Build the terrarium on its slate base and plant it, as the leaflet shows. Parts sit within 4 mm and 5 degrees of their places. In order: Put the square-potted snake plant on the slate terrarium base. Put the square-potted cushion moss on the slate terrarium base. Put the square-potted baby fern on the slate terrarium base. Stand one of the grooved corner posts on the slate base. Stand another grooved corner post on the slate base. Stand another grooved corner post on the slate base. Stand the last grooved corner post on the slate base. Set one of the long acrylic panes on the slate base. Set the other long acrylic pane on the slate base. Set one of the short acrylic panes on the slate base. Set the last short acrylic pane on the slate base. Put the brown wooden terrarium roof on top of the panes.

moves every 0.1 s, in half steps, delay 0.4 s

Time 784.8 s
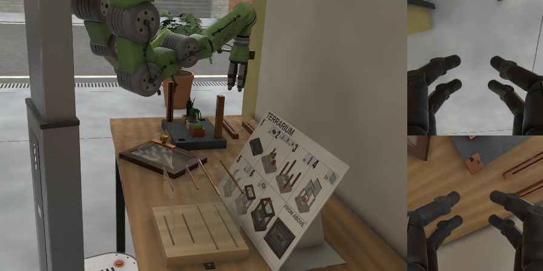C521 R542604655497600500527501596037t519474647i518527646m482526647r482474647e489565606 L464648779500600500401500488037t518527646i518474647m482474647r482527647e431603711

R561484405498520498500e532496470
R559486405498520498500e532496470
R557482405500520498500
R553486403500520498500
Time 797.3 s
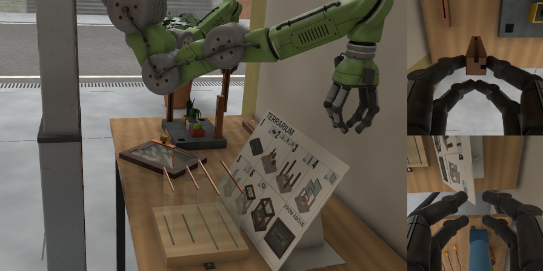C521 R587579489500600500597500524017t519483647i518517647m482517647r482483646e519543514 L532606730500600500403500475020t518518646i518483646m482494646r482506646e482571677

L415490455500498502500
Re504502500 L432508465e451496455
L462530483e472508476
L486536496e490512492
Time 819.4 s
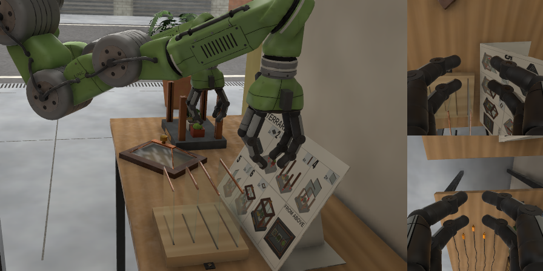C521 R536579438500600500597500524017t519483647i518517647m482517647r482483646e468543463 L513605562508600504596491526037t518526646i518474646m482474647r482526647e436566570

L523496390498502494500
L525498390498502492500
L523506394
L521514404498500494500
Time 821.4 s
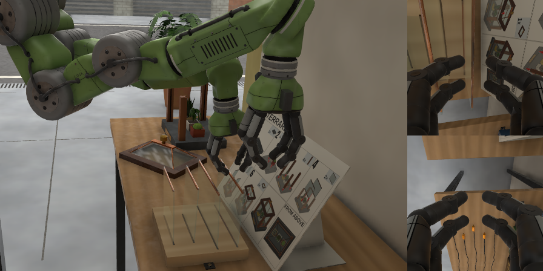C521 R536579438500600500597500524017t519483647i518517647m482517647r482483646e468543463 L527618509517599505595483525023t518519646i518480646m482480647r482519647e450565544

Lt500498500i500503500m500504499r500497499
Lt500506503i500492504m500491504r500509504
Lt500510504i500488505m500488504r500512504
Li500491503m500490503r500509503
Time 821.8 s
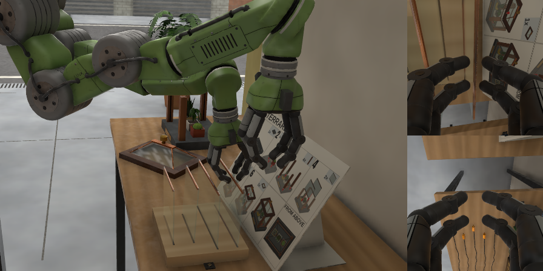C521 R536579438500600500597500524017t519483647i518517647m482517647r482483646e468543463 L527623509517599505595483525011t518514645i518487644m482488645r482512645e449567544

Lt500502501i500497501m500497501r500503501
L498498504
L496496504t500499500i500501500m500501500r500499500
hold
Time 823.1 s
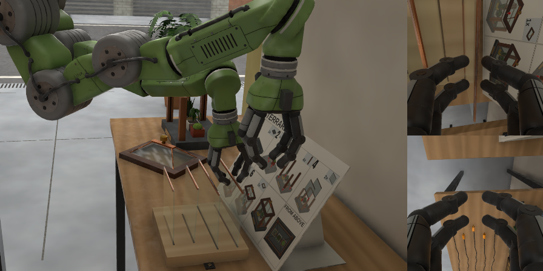C521 R536579438500600500597500524017t519483647i518517647m482517647r482483646e468543463 L527624509517598505595483525011t518513647i518486647m482487647r482513647e449567544

Lt500489494i500517491m500518491r500482490
Lt500477486i500532478m500533477r500466477
Lt500469477i500542464m500543463r500456463
L498484502t500470479i500541467m500541466r500457465
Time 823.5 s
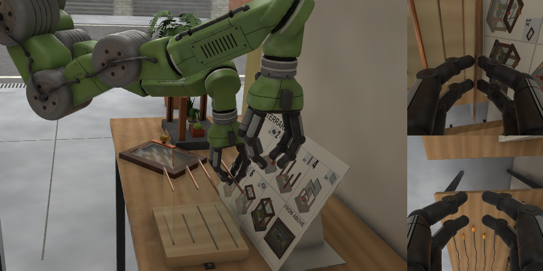C521 R536579438500600500597500524017t519483647i518517647m482517647r482483646e468543463 L527623509517598505595483525001t518508647i518491648m482491648r482508648e449567544

L498462502i500540469m500540468
L496442518r500458466
L493432544
L491436574
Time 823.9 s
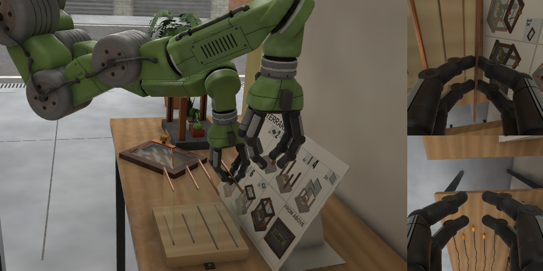C521 R536579438500600500597500524017t519483647i518517647m482517647r482483646e468543463 L527624509516599505595483525000t518506646i518494646m482494646r482506647e449567544

L489448596
L487462610500500502500
L486470612
L486472612
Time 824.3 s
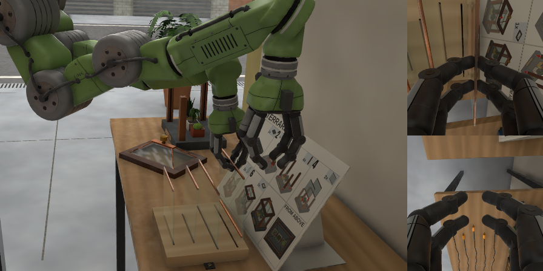C521 R536579437500600500597500524017t519483647i518517647m482517647r482483646e468543463 L527612514517598504595482525000t518506646i518494646m482494646r482506646e448565549

L485470610
L485468610502500504500
L483466610
L481466610500498504500
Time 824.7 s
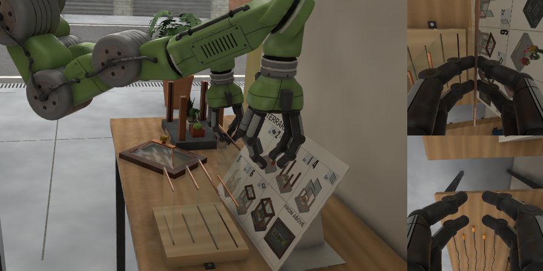C521 R536579438500600500597500524017t519483647i518517647m482517647r482483646e468543463 L524605536517598504595483525000t518506646i518494646m482494646r482506646e444567560

L481464608
Re504504500 L479462608e487468546
L479462608500500504500
L479462608
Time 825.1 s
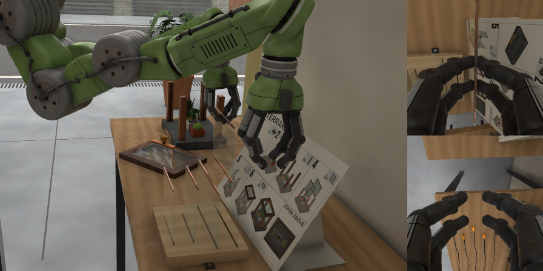C521 R536579438500600500597500524017t519483647i518517647m482517647r482483646e468543463 L521598558516599504596484525000t518506646i518494646m482494646r482506646e440565570

L477462606
L477460606502498502500
L475462606500498504500
L473462606
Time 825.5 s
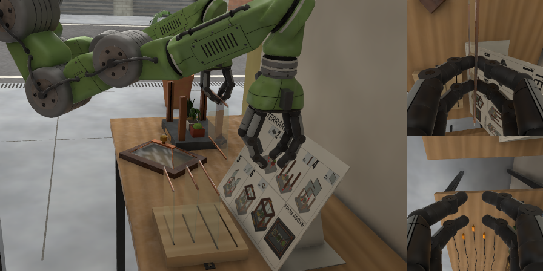C521 R536579438500600500597500524017t519483647i518517647m482517647r482483646e468544463 L518591580514599503596486526000t518506646i518494646m482494646r482506646e437559580

L469464606
L467466606502498502500
L465468604e503476544
Re504502500 L465468604500500502500e503480546
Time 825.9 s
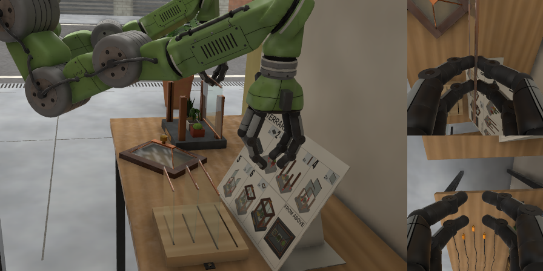C521 R536579438500600500597500524017t519483647i518517647m482517647r482483646e468544463 L513583601512599502596487526000t518506646i518494646m482494646r482506646e435552589

L463472604500500502500
L461474603
Re504504500 L457476603500500502500e497478548
L455476603
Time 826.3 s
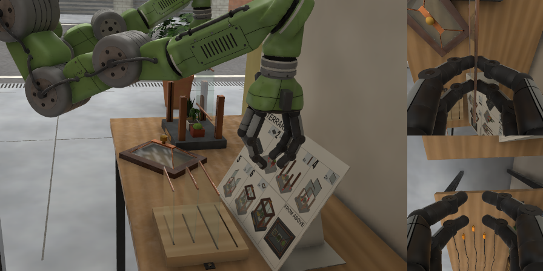C521 R536579438500600500597500524017t519483647i518517647m482517647r482483646e468544463 L506576623511599503596488527000t518506645i518494646m482494646r482506646e434547598

L455478601
L455480601502498502500
L453482601
L453488599
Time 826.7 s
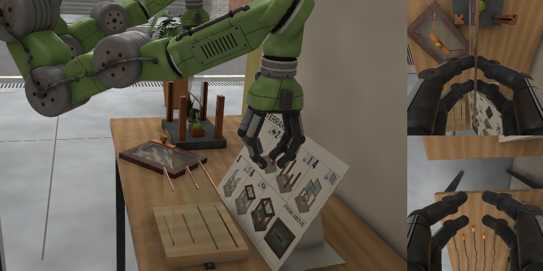C521 R536579438500600500597500524017t519483647i518517647m482517647r482483646e468544463 L498571644510599502596490527000t518506645i518494646m482494646r482506646e432542608

L455498595500500500500
L465512576
L479526542
L492528512
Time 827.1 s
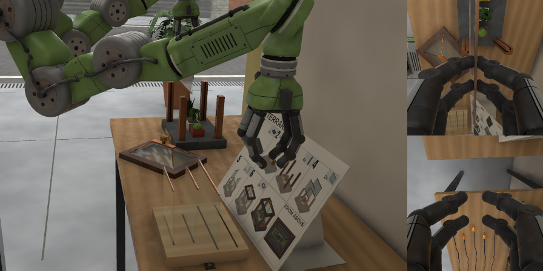C521 R536579438500600500597500524017t519483647i518517647m482517647r482483646e468544463 L489568665509600502596491528000t518506645i518494646m482494646r482506646e431537619

L496516500
L498502496
hold
hold
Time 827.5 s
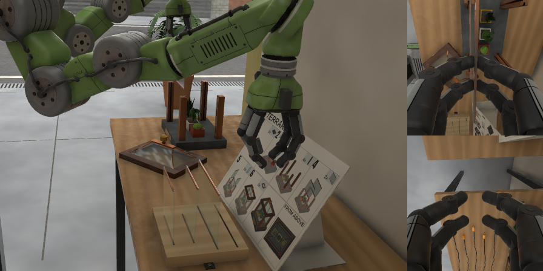C521 R536579438500600500597500524017t519483647i518517647m482517647r482483646e468544463 L483572679509600501596491527000t518506645i518494646m482494646r482506646e430539625

hold
hold
L498498498
hold
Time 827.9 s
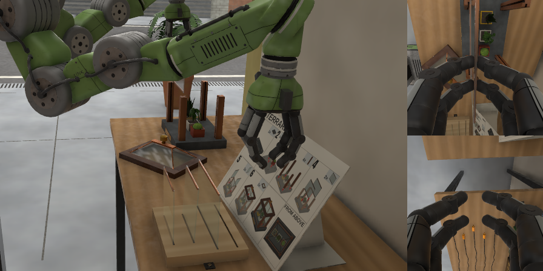C521 R536579438500600500597500524017t519483647i518517647m482517647r482483646e468544463 L483573679509600502596491527000t518506645i518494646m482494646r482506646e430540625

hold
hold
L496502496502500500500
L494508494502498502500
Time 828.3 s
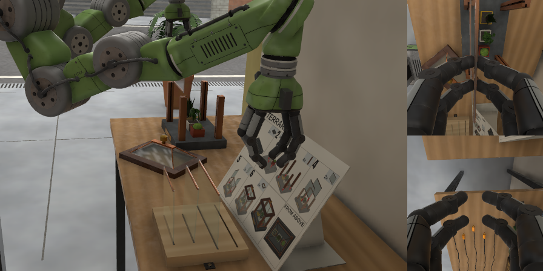C521 R536579438500600500597500524017t519483647i518517647m482517647r482483646e468544463 L483573679509600502596491527000t518506645i518494646m482494646r482506646e430540624

L494512494
L496514496
L496514498
L498512498
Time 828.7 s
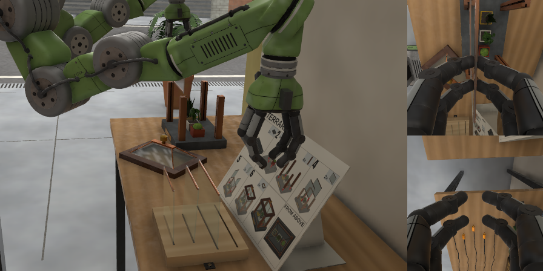C521 R536579438500600500597500524017t519483647i518517647m482517647r482483646e468544463 L483574678508600503596491528000t518506645i518494646m482494646r482506646e429541624

L498506500
hold
hold
hold
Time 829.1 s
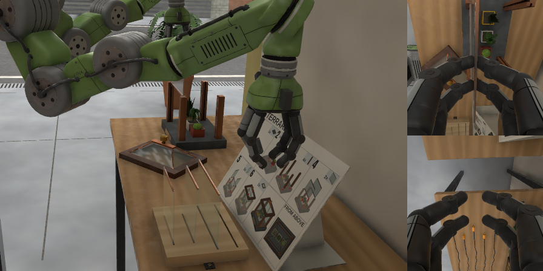C521 R536579438500600500597500524017t519483647i518517647m482517647r482483646e468544463 L483577678508600503596492528000t518506645i518494646m482494646r482506646e429543623

L496520498
L496546498
L496566498500502500500
L498572500
L498576500
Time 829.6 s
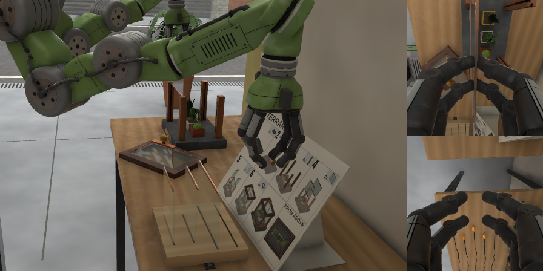C521 R536579438500600500597500524017t519483647i518517647m482517647r482483646e468544463 L483577678508600503596492528000t518506645i518494646m482494646r482506646e429545623

L498576500
L498576500
L496576500
L496564498502500498500
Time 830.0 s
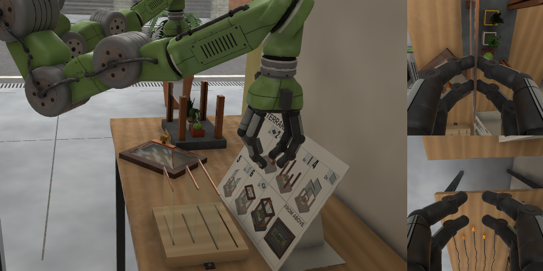C521 R536579438500600500597500524017t519483647i518517647m482517647r482483646e468544463 L483592678507600503596492527000t518506645i518494646m482494646r482506646e428556622

L496550500
L498536498
L498528500
L498524500
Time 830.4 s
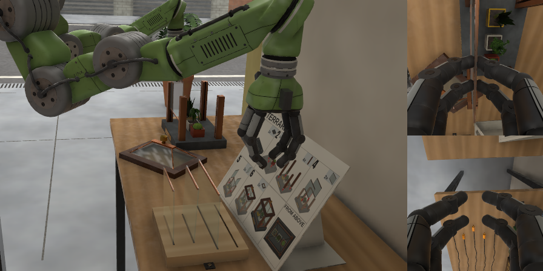C521 R536579438500600500597500524017t519483647i518517647m482517647r482483646e468544463 L483608678507600503596492527000t518506645i518494646m482494646r482506646e427566621

L498524500
L498514498
hold
hold
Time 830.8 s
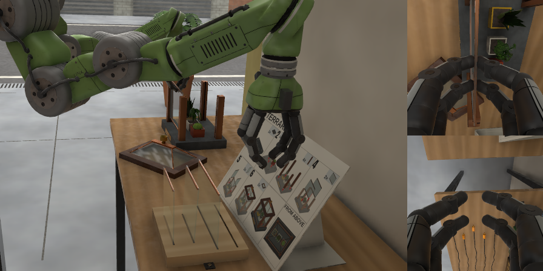C521 R536579438500600500597500524017t519483647i518517647m482517647r482483646e468544463 L483616678508600503596491527000t518506645i518494646m482494646r482506646e426570620

hold
Lt500478486i500532478m500533478r500466476
Lt500492496i500512494m500512494r500487494
Lt500501500i500500501m500500501r500500501
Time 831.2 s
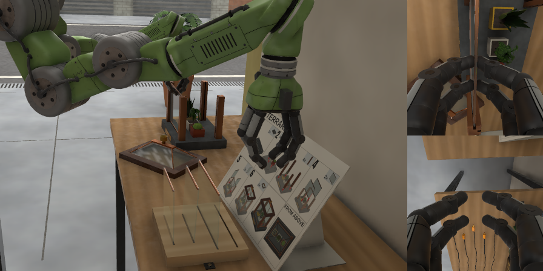C521 R536579438500600500597500524017t519483647i518517647m482517647r482483646e468544463 L483618678508600504596491527000t518506645i518494646m482494646r482506646e426571620

Lt500501500i500499500m500499500r500501500
Lt500502500i500499500m500499500r500501500
Lt500502499i500498499m500498499r500501499
Lt500505499i500494499m500494499r500506499
Lt500509500i500491499m500490499r500510499
Lt500506501i500492500m500492500r500509500
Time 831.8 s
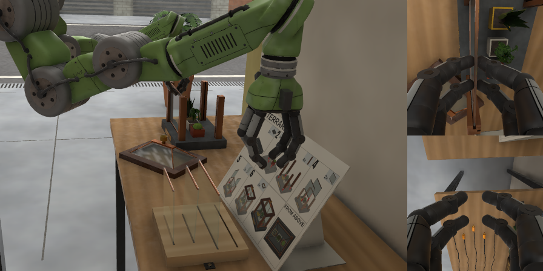C521 R536579438500600500597500524017t519483647i518517647m482517647r482483646e468544463 L483618678508600504596491527001t518508646i518492647m482492647r482508647e426571620

L496498500i500496501r500505500
L496494500t500501501m500499501r500501501
L498474500
L500454494
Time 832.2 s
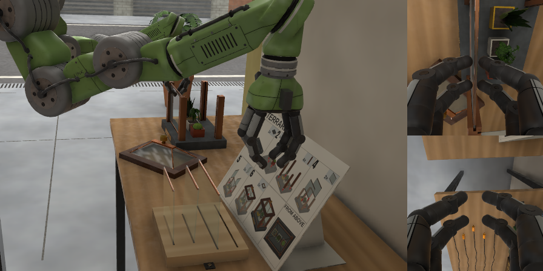C521 R536579438500600500597500524017t519483647i518517647m482517647r482483646e468544463 L483618678508600503596491527013t518515645i518486645m482486646r482515646e426572620

L504444466500502502500
L509450432498502504500
L513464404498500504500
L515480390498500504500
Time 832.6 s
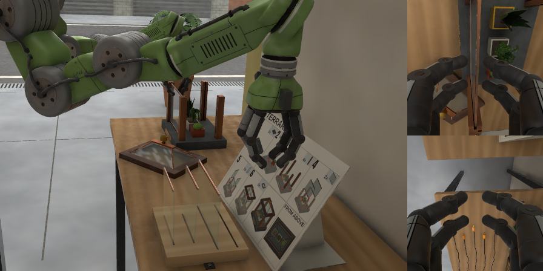C521 R536579438500600500597500524017t519483647i518517647m482517647r482483646e468544463 L483615678508600504596491527018t518517647i518483646m482483647r482518647e426569620

L516492384498500506500
L518496386498500506500
L518500386496500506500
L518500386496502506500
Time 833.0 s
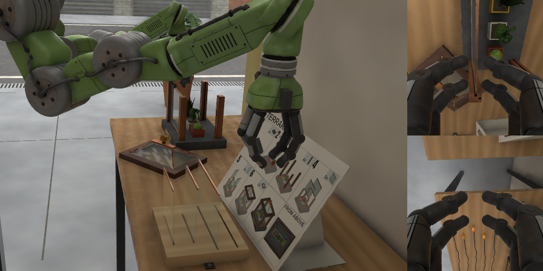C521 R536579438500600500597500524017t519483647i518517647m482517647r482483646e468544463 L485606663507600503596493527018t518517647i518483647m482483647r482517647e426568611

L516500386496502506500
L516498386496500506500
L516498386
L516498386498500504500
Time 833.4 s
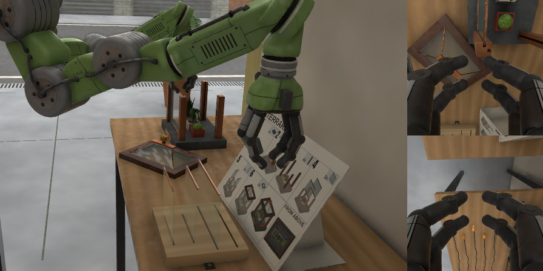C521 R536579438500600500597500524017t519483647i518517647m482517647r482483646e468544463 L489606640503600502596496527018t518517647i518483647m482483647r482517647e425569600

L516500388496502506500
L516500388
L518498388496500504500
L516498388498500504500
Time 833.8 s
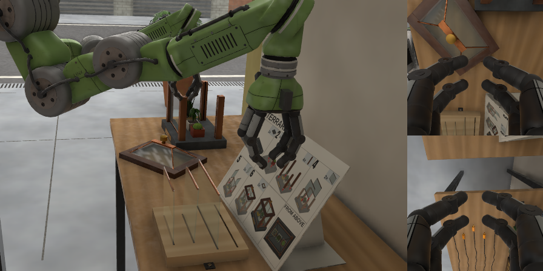C521 R536579438500600500597500524017t519483647i518517647m482517647r482483646e468544463 L493605616500600501596500527018t518517647i518483647m482483647r482517647e424569590

L515498390498500506500
L515496390496500504500
L516496388496500504500
L516498388496502504500
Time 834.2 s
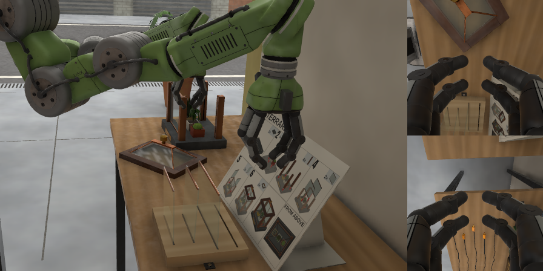C521 R536579438500600500597500524017t519483647i518517647m482517647r482483646e468544463 L497605593496600500597504526018t518517647i518483647m482483647r482517647e427567583

L515498390498502504500
L515498390498500504500
L515496390496500504500
L515496390
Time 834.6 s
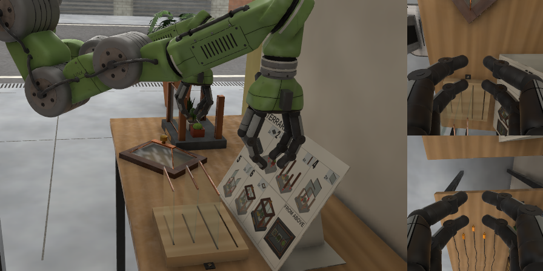C521 R536579438500600500597500524017t519483647i518517647m482517647r482483646e468544463 L501605569492600499596508526018t518517647i518483647m482483647r482517647e433565575

L515496390496500502500
L513498390496500502500
L515498390496500504500
L515502392
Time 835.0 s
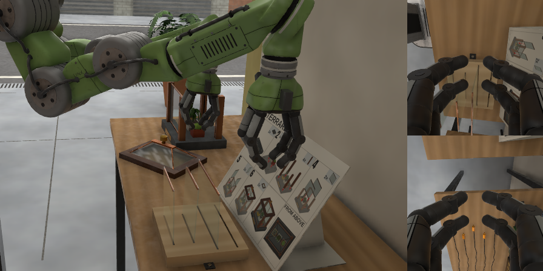C521 R536579438500600500597500524017t519483647i518517647m482517647r482483646e468544463 L505605546489599498596512525018t518517647i518483647m482483647r482517647e441563564

L515508394496500502500
L513516404496500502500
L509526436
L502534470
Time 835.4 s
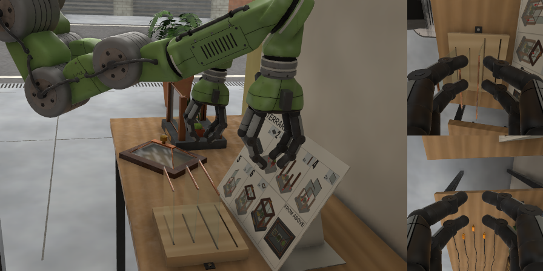C521 R536579438501600500597500524017t519483647i518517647m482517647r482483646e468544463 L509605522485599497596515525018t518517647i518483647m482483647r482517647e450561552

L498524496
L498508504
hold
hold
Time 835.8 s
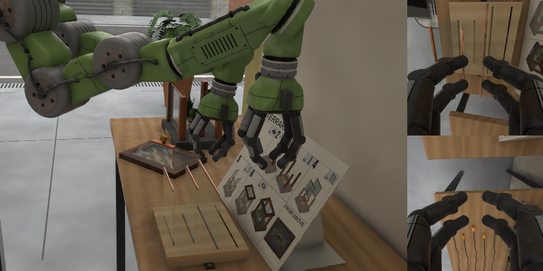C521 R537579437500600500597500524017t519483647i518517647m482517647r482483646e468544463 L511610505483598497595518524018t518517647i518483647m482483647r482517647e455561543

hold
hold
hold
hold
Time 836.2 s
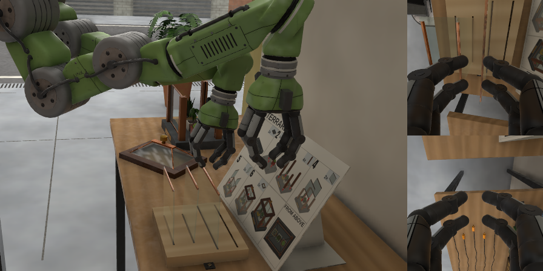C521 R536579438500600500597500524017t519483647i518517647m482517647r482483646e468544463 L512612505484599496596517524018t518517647i518483647m482483647r482517647e454562544

L494498506
hold
hold
hold
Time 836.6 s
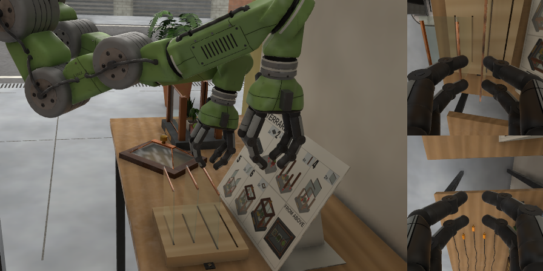C521 R536579437500600500597500524017t519483647i518517647m482517647r482483646e468544463 L512612505484599496596517524018t518517647i518483647m482483647r482517647e454563544

L502514502
L506532504
L504544506
L502542506
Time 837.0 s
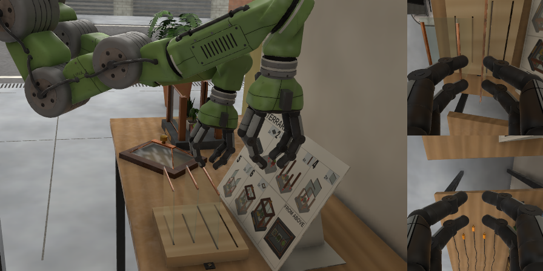C521 R536579438500600500597500524017t519483647i518517647m482517647r482483646e468544463 L512612505484599496596517524018t518517647i518483647m482483647r482517647e454563544

L498534504
L496524502500500498500
L496514502
hold
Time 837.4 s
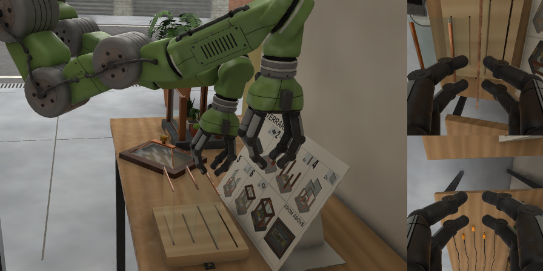C521 R536579437500600500597500524017t519483647i518517647m482517647r482483646e468544463 L513619505483599496595517524018t518517647i518483647m482483647r482517647e455565544

hold
hold
hold
hold
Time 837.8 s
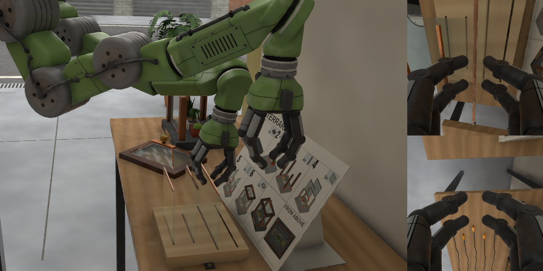C521 R536579438500600500597500524017t519483647i518517647m482517647r482483646e468544463 L513624505484599496596517524018t518517647i518483647m482483647r482517647e455566544

L494498504
hold
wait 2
Lt500495500i500505500m500505500r500494500
hold
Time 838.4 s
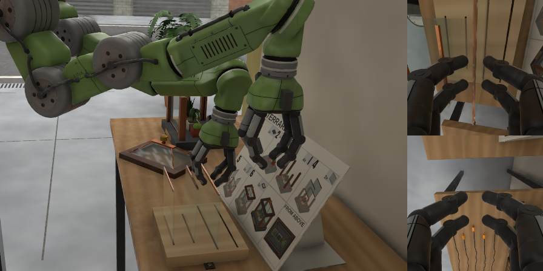C521 R536579438500600500597500524017t519483647i518517647m482517647r482483646e468544463 L513624506484599496596516524018t518517647i518483647m482483647r482517647e454566544

Lt500495500i500505500m500505500r500494500
Lt500495500i500505500m500505500r500494500
Lt500495500i500505500m500505500r500494500
Lt500495500i500505500m500505500r500494500
Lt500495500i500505500m500505500r500495499
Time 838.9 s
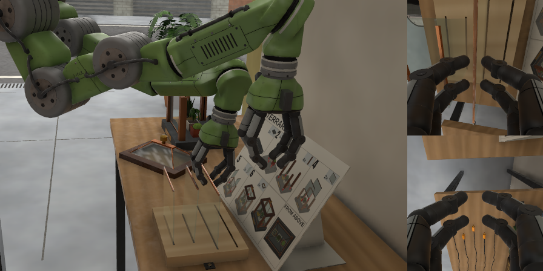C521 R536579438500600500597500524017t519483647i518517647m482517647r482483646e468544463 L513624506484599496596516524010t518513647i518487647m482487647r482513647e454566544

Lt500495498i500508497m500508497r500490496
Lt500483490i500526485m500525485r500474484
Lt500473482i500539471m500539471r500460470
L496486502t500470479i500542466m500542466r500457465
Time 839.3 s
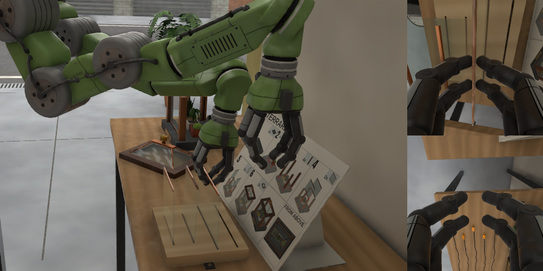C521 R536579438500600500597500524017t519483647i518517647m482517647r482483646e468544463 L513624506484599496596516524001t518508647i518491647m482491647r482508648e454566544

L496466502t500472480m500541467r500458467
L498444508r500459468
L500428518t500473481
L503430538502498496500
